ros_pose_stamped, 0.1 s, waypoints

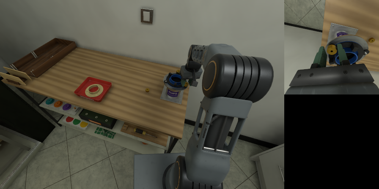R 517 -106 160, 2 -1 -100, -3 100 -1, 33. Base. Head -2 50. Camera 17 164 661, 64 -2 -77, -4 -100 0
pose: {position: {x: 0.5170, y: -0.1063, z: 0.1595}, orientation: {x: -0.017, y: 1.000, z: -0.006, w: 0.009}}
gripper: {position: 0.0334}
base: {forward: 0.0000, left: 0.0000, turn_left: 0.000}
head: {pan: -0.035, tilt: 0.873}

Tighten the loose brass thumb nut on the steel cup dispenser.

pose: {position: {x: 0.5170, y: -0.1058, z: 0.1602}, orientation: {x: -0.276, y: 0.961, z: -0.008, w: 0.007}}
base: {forward: -0.0002, left: 0.0000, turn_left: 0.000}
head: {pan: -0.032, tilt: 0.873}
